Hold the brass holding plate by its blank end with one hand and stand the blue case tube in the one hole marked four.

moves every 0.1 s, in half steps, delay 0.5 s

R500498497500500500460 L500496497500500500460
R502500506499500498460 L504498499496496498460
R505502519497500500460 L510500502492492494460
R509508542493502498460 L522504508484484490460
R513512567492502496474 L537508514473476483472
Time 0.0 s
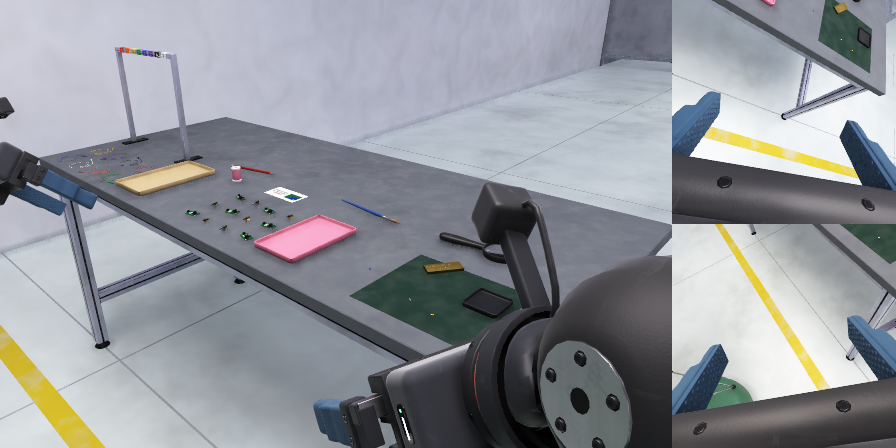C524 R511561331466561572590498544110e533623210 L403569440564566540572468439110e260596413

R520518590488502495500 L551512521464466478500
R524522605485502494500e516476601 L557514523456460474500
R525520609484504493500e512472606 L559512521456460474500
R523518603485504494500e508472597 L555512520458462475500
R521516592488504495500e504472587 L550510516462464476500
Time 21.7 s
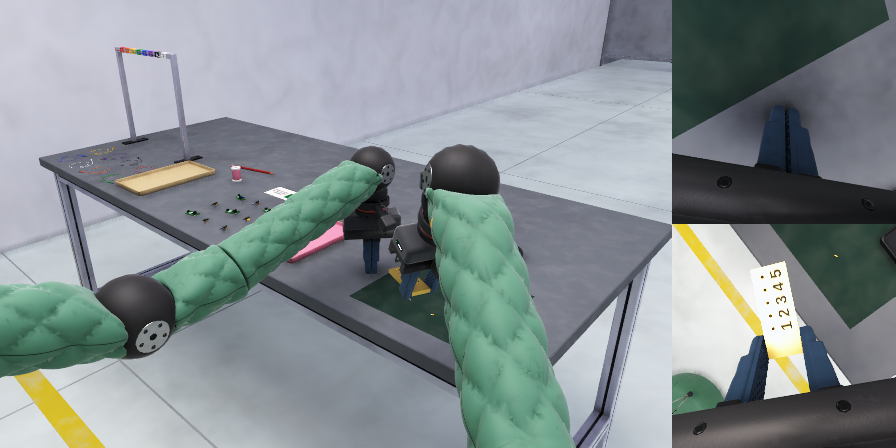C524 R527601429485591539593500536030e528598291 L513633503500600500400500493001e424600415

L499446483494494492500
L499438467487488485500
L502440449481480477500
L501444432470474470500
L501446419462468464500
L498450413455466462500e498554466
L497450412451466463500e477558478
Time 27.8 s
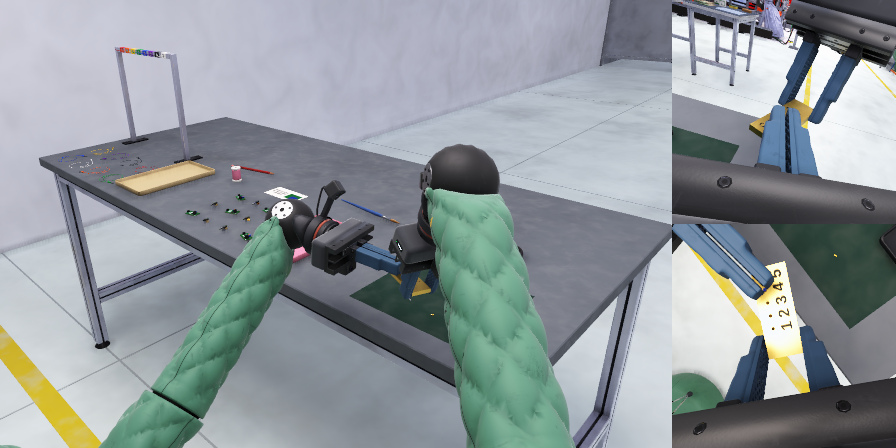C524 R527601429485591539593500536030e528598291 L522596439582508443443500418001e414648376

L499496496500500500513
hold
hold
hold
L499496498
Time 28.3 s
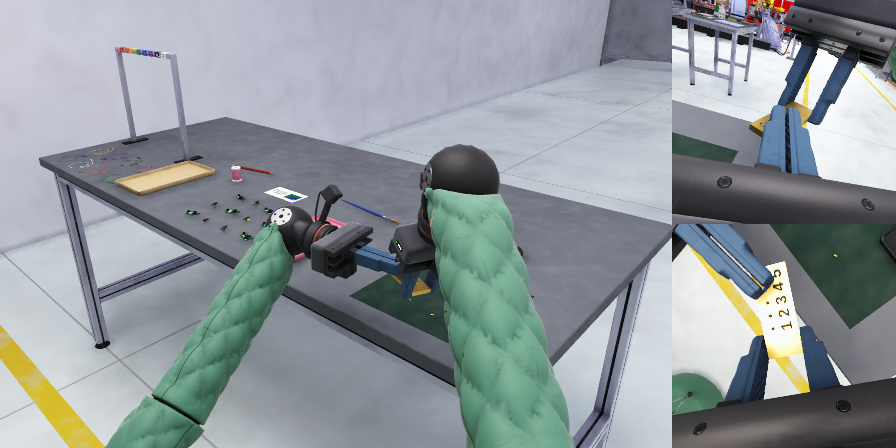C524 R527601429485591539593500536030e528598291 L522596439582503443442500418001e415649375

L497494500
L494488502
L482480510
L470474517503502500530
L463470525508506504500
L466470528515510511500
L479476525524518519500e481450591
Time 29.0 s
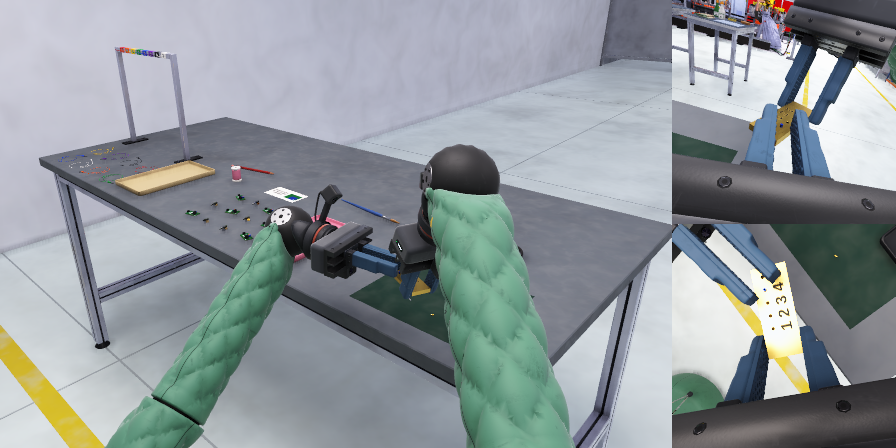C524 R527601429485591539593500536030e528598291 L522596439582503442442500418014e415649375

L494484518532526523500e466432619
L510490510539536528500e455404646
L518496506541542531500e460376650
L521500501537544532500e479362629
L519502495530540527500e499366597
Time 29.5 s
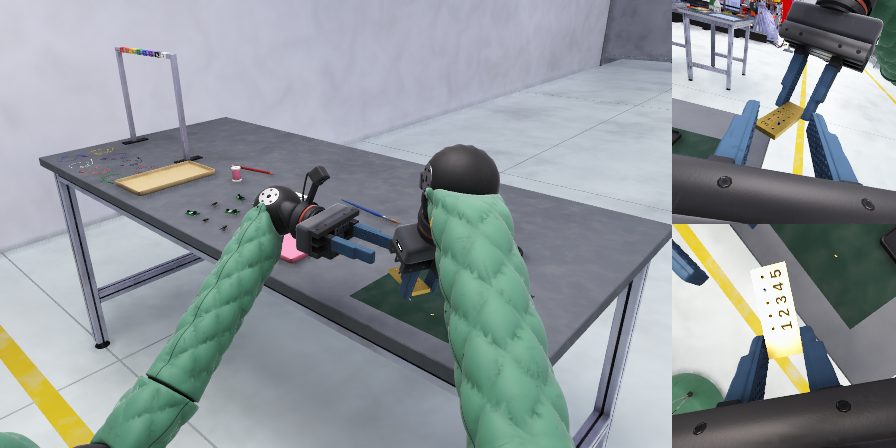C524 R527601429485591539593500536030e528598291 L515590445579509440439502421044e412645384

R501496494 L515506487522532521500e509392565
L513510481514524514500e516424536
L512512480508514509500e516456516
R499494498 L510508481e512478505
L504504486e508490501
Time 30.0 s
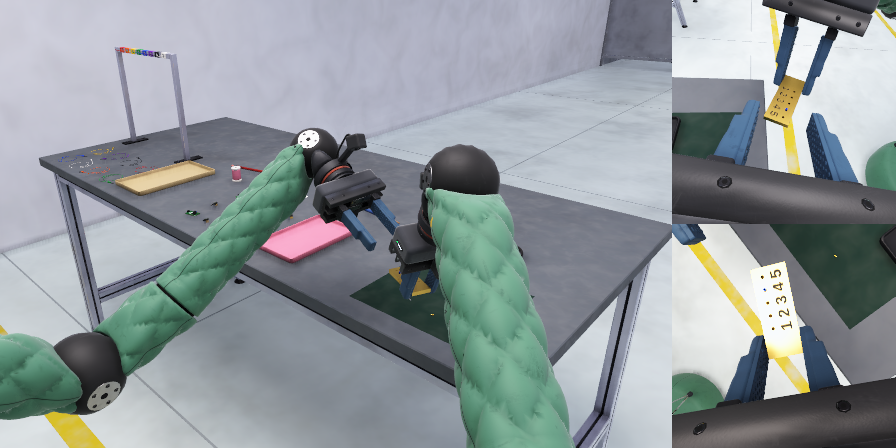C524 R527601429485591539593500536030e528598291 L517589448554544428418507443044e403620417

hold
R500496497
hold
L500498497
L502500493
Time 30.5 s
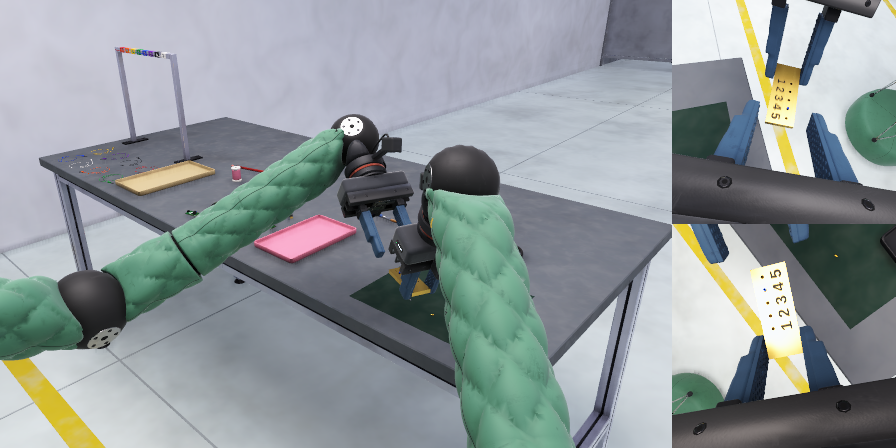C524 R527601429485591539593500536030e528598291 L521592444529561426407500464044e402604427

L503504487e504490502
R499496496 L506508479e496486508
L507512476e493484511
L508514475e499490506
L508510478e504492502
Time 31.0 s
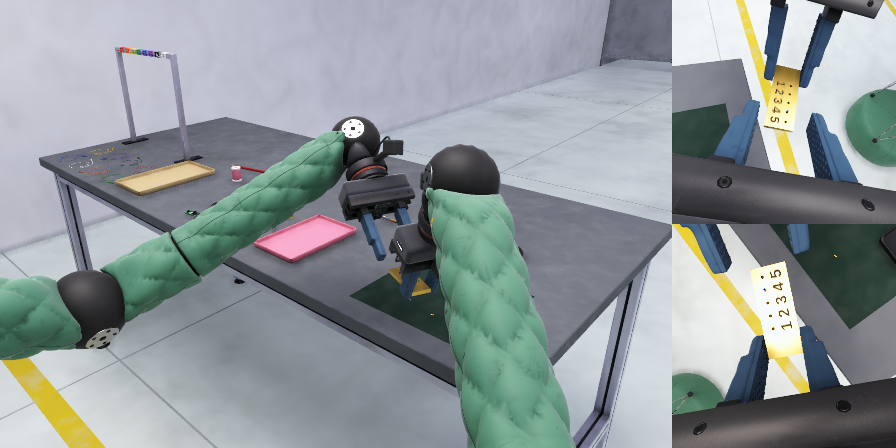C524 R527601429485591539593500536030e528598291 L521593444529561426407500464044e401604427

L504508483
L503502487
hold
hold
hold
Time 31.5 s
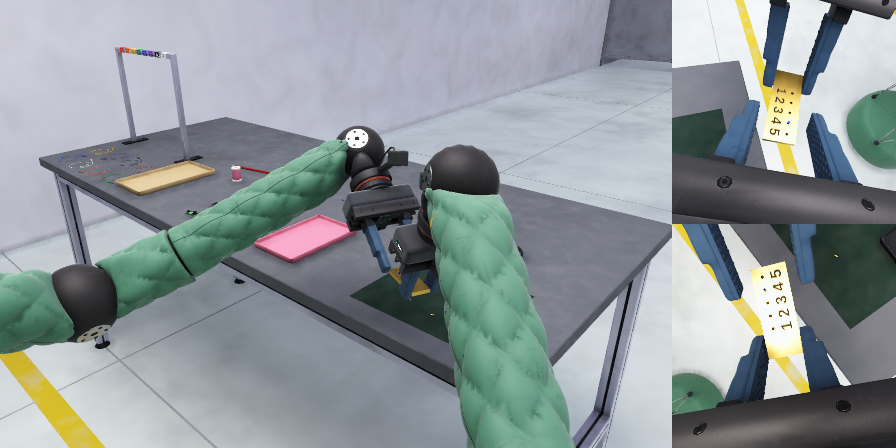C524 R527601429485591539593500536030e528598291 L523596439529561426407500464044e398603430

L500498497502500499460
L500496497502500499460
L499496496500500500460
L497496497500500500463
hold
hold
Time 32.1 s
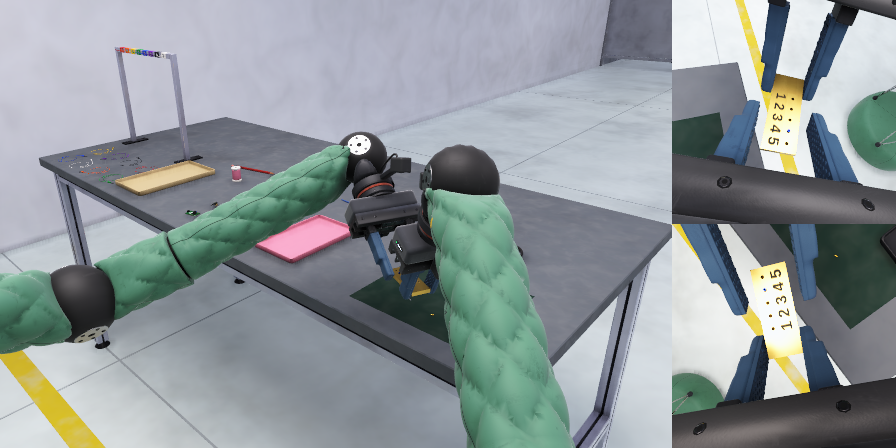C524 R527601429485591539593500536030e528598291 L524598437529561426407500464044e397604430

L500496497
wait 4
R499494498500500500516
hold
hold
hold
R502494490
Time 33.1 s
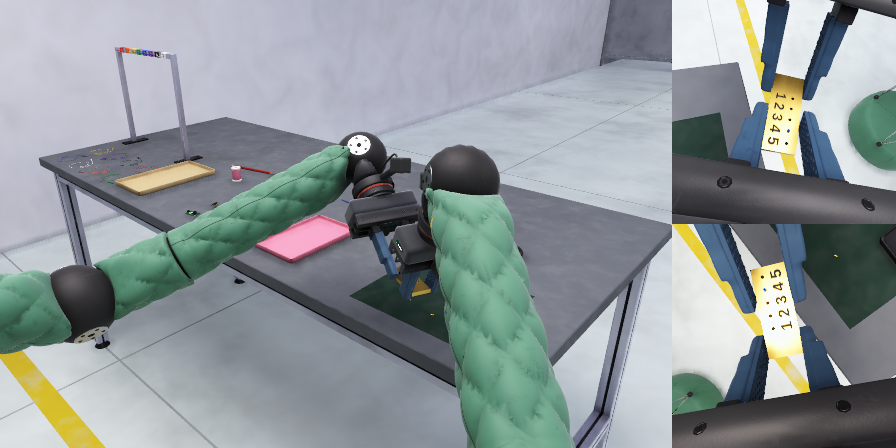C524 R527601429485591539593500536030e528598291 L524598437529561427407501464029e397604430

R505486481
R512470464
R518448449e513494479
R522432438 L501496502500496500500
R522422435 L505500512500490500500
R518430446 L513508528500480500500
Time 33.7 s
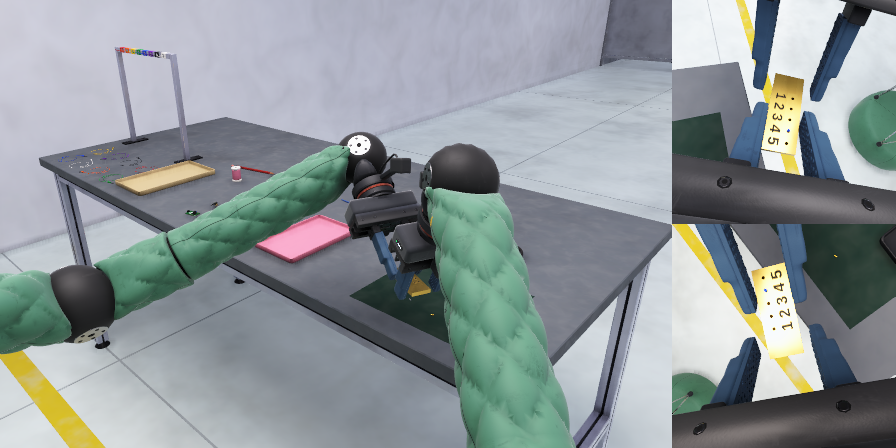C524 R527600429485591539593500536046e528598291 L524598437529561427407501464029e397604430

R512448461 L522514549500470500500
R506470479 L529518564500460500500
R504486489 L535520577500452500500
R501494494 L536522582502448499500
L535522583502446499500
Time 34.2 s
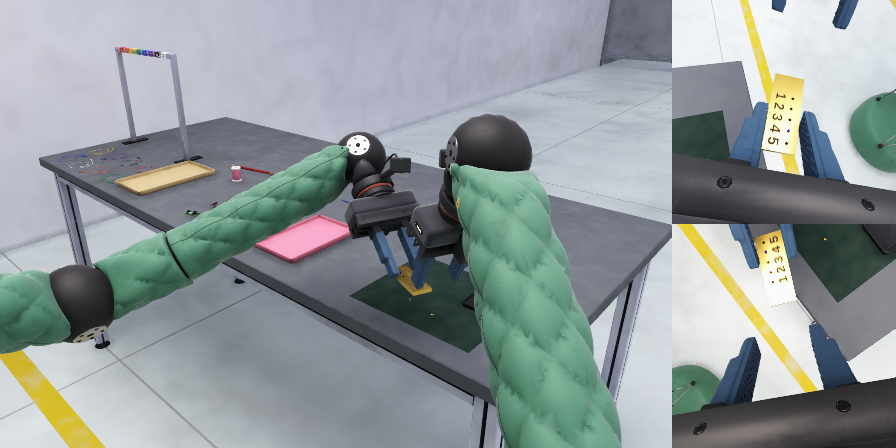C524 R532587416485591539593500536046e534595283 L524598438531561428408501461029e396604430

L534522586502446499500
L533522587502446499500
L534524589502446499500e513494497
R500498497 L531524588500446500500
L528522588500446500500
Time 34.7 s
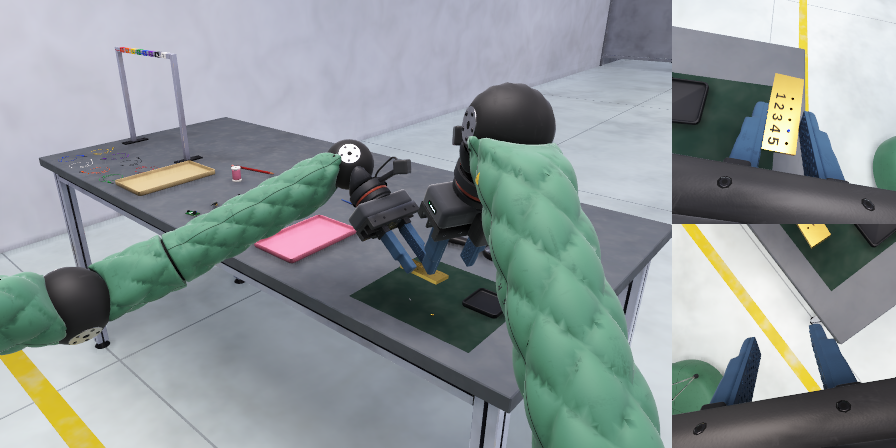C524 R534580411485591539593500536046e536592280 L532605456555561443428500431029e394605430

L529522585503446500500
R499496496 L529524582503448500500
L524526573502454499500
L518532560502462499500
L513538541502472499500
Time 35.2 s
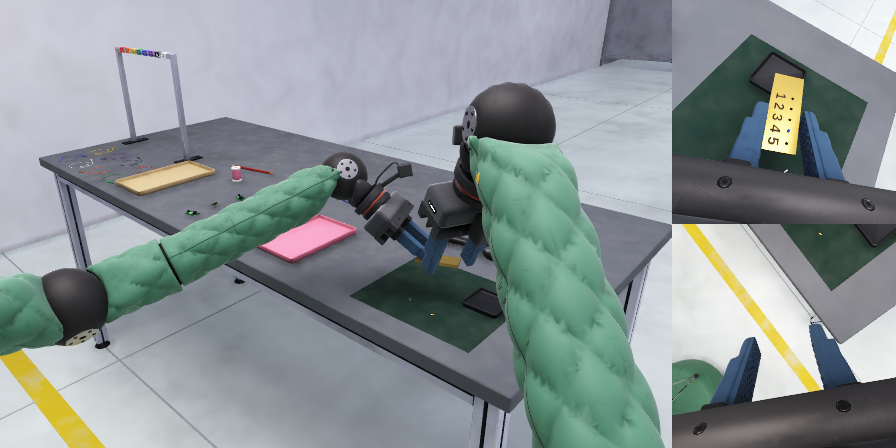C524 R534580411485591539593500536046e536592280 L541612480575561475468500405029e393605431

L505538522502484499500
L501536507
L499526498500498500500
L499516496
L500506497
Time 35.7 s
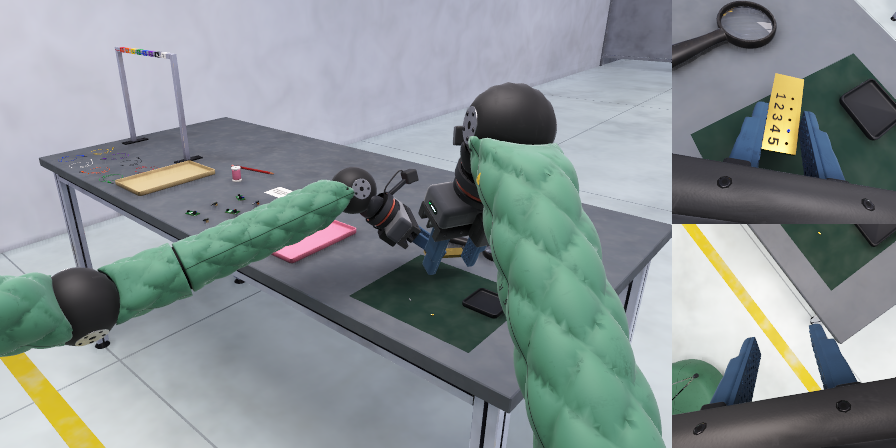C524 R534580411485591539593500536046e536592280 L548620499579562506508500400029e398604429

hold
L499496496
L497496497
hold
hold
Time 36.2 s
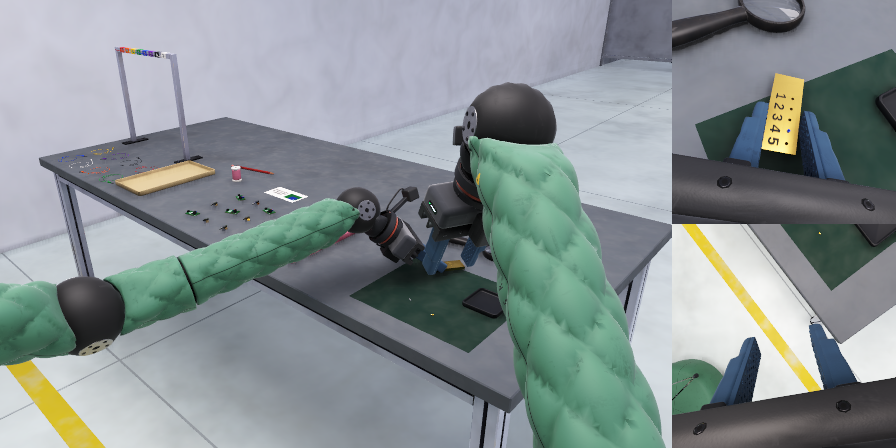C524 R534580411485591539593500536046e536592280 L549630504578561514518500402029e400607427

hold
hold
hold
L497496500
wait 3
L499496496500500500516
hold
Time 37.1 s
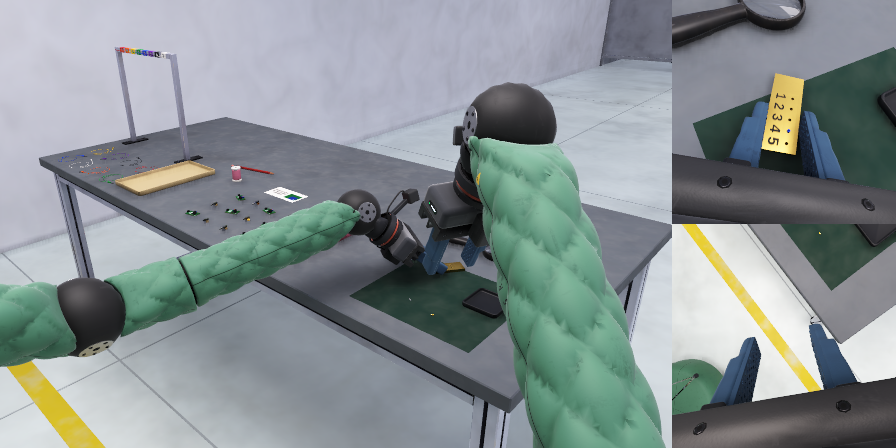C524 R534580411485591539593500536046e536592280 L549631504578561514518500402029e400607426

hold
hold
hold
hold
L499490498
L499480498e520480499
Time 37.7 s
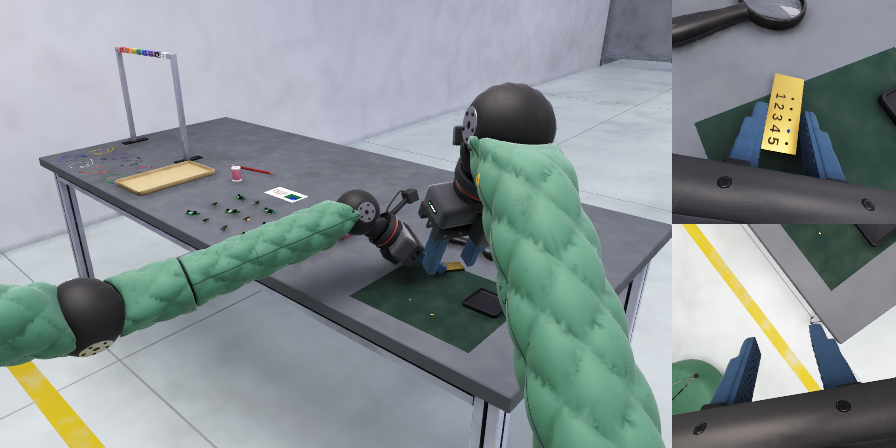C524 R534580411485591539593500536046e536592280 L549631504578561514517500402030e400607426

L497460497501500502524
L497436497
L499418496
L499412496
L499422498
L500438497
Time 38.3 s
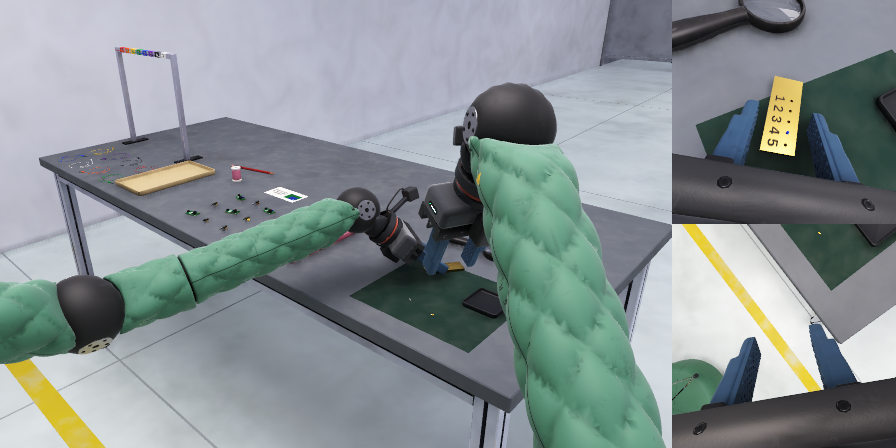C524 R534580411485591539593500536046e536592280 L549629504578561514517500402045e400606427

L499466496e520476499
hold
hold
hold
hold
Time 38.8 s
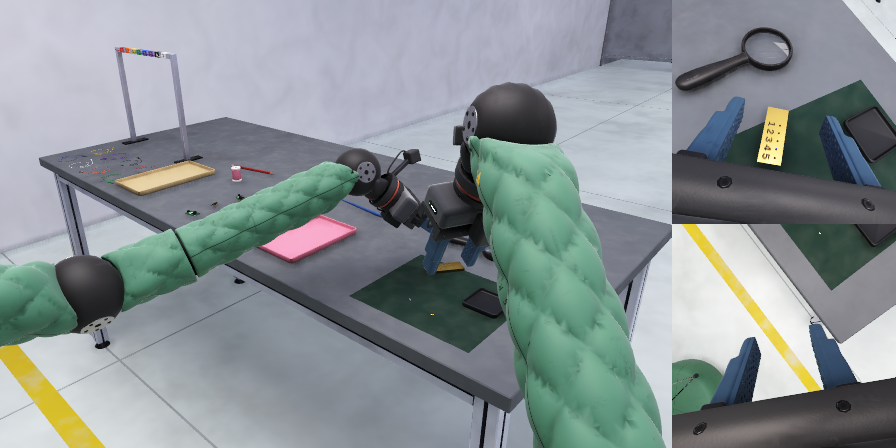C524 R534580411485591539593500536046e536592280 L549609504577562514517501402069e400600430

hold
hold
hold
hold
hold
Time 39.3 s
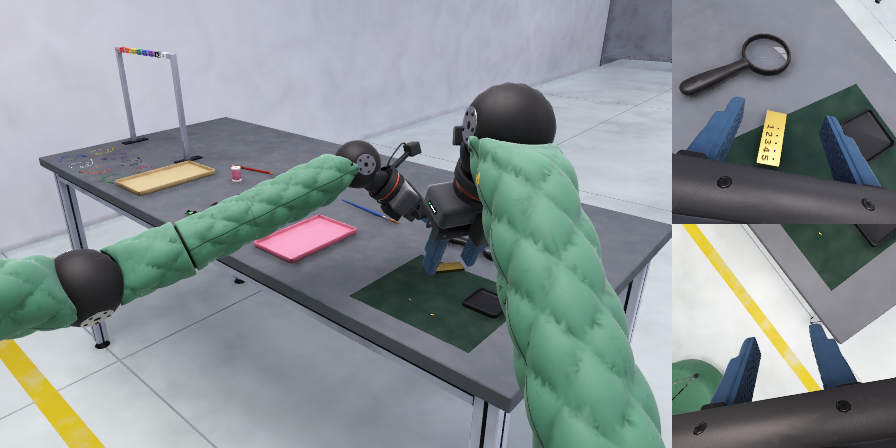C524 R534580411485591539593500536046e536592280 L549607504577562514517501402069e400598431

hold
hold
hold
hold
hold
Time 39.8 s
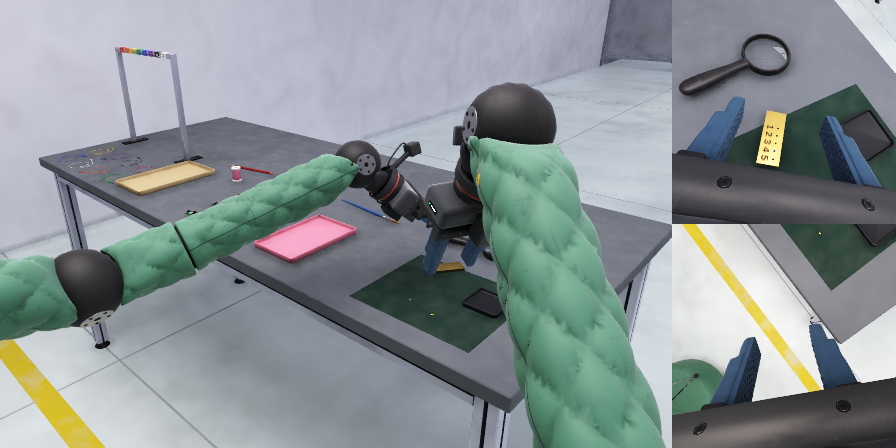C524 R534580411485591539593500536046e536592280 L549607504577562514517501402069e400598431

done
